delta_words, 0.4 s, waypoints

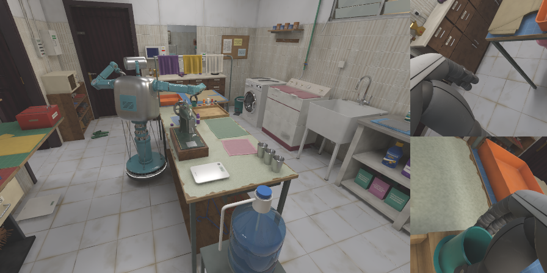R -128 688 2227, -1 100 2, -89 -2 46, 49, tips 15 12 124, 21 76 125, 3 76 125. L -984 481 2374, 0 100 0, -27 0 -96, 96, tips 15 12 123, 21 -106 124, 4 -106 125. Base. Camera 1576, 0 46 89, 100 -1 0

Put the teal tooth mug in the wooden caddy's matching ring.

R down 9 close 15t501519497i500489498m500493498 L right 0 B500500500
